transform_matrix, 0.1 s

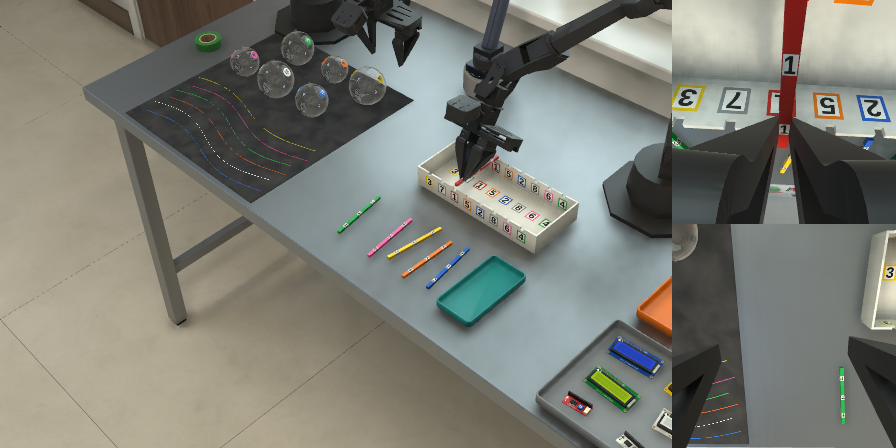R 290 -7 218, -1 -1 -100, -6 100 -1, 66. L 306 204 61, 55 2 -84, -1 100 1, 5. Camera 1328 1064 1179, -47 -57 -68, -73 68 -6
right matrix: -0.998 -0.057 -0.014 0.290 -0.057 0.998 -0.009 -0.007 0.015 -0.008 -1.000 0.218; gripper: 0.066
left matrix: -0.836 -0.014 0.548 0.306 -0.006 1.000 0.016 0.204 -0.548 0.010 -0.836 0.061; gripper: 0.005

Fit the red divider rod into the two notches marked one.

right matrix: -0.998 -0.057 -0.014 0.290 -0.057 0.998 -0.010 -0.007 0.014 -0.009 -1.000 0.218
left matrix: -0.838 -0.015 0.546 0.306 -0.008 1.000 0.016 0.204 -0.546 0.009 -0.838 0.058; gripper: 0.000
